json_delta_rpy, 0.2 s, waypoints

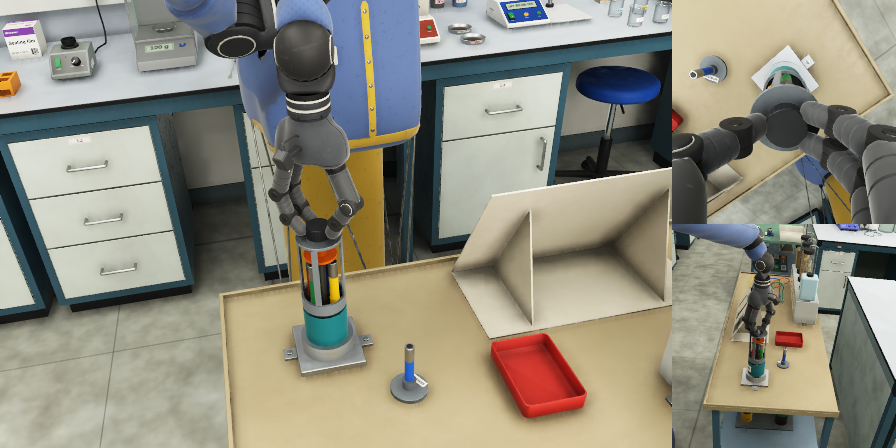R 734 -186 1061, 0 0 -100, -70 -71 0, 26, tips 0 -25 176, 15 23 178, -15 24 178. Camera 1528 -311 1584, -82 16 -55, 22 97 -6

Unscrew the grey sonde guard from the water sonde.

{"arm": {"position": {"x": -1.3, "y": 0.8, "z": 0.5}, "rotation": {"roll": 0.1, "pitch": 0.0, "yaw": 24.5}, "grip": 0.08, "thumb": {"thumb_x": 0.0, "thumb_y": 29.1, "thumb_z": -13.0}, "index": {"index_x": 0.0, "index_y": -23.3, "index_z": -8.9}, "middle": {"middle_x": 0.0, "middle_y": -24.3, "middle_z": -9.0}}}
